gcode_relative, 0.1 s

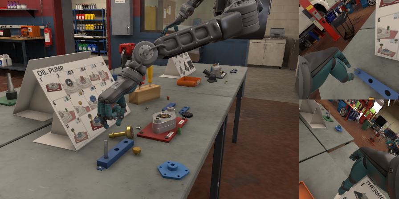R 356 -418 309, 0 0 -100, 100 0 0, 96, tips 15 -12 123, 21 106 124, 4 106 125, -13 107 122. L 526 753 129, 0 0 -100, -76 -65 0, 12, tips 15 -28 124, 15 -66 125, 6 -43 74, -10 -40 66. Base. Camera 363 1449 417, 7 -95 -29, -100 -8 1

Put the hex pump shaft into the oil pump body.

T2 G91 G1 X0.0 Y0.6 Z-0.5 A0.0 B0.0 C0.0 S12.4
